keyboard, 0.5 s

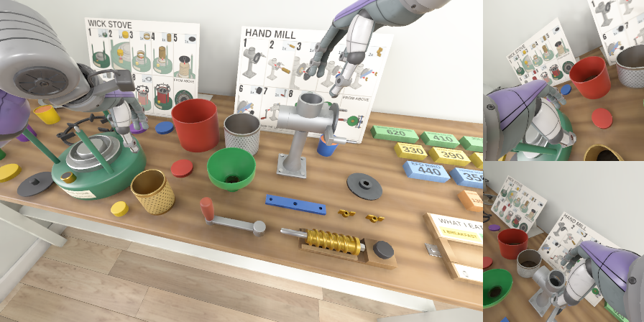R 151 147 334, -20 98 -2, -11 0 99, 63, tips 15 10 124, 24 88 126, 6 88 125, -10 40 65. L -226 264 320, 0 100 0, 18 -1 -98, 62, tips 15 -10 124, 24 -87 126, 6 -87 125, -10 -40 65. Base. Head 3 47. Camera 1269, 0 73 68, 100 0 0

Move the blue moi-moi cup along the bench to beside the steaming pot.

R> d93 f54 w50 q2 j6 z9 L> d51 f80 w24 q4 z9
